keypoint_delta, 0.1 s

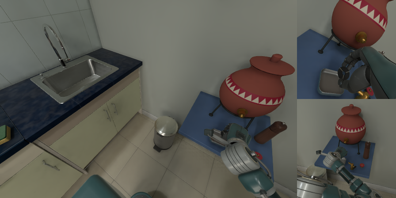R 365 507 267, 19 90 38, 65 -41 64, 29, tips 16 23 125, 24 68 126, 6 67 125, -10 43 56, -22 41 51. Base. Camera 597, 0 71 70, 100 0 0

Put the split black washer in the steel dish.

R512508524491504473472527459t501509499i499494499m500497499r500499500l500500500 B500500500
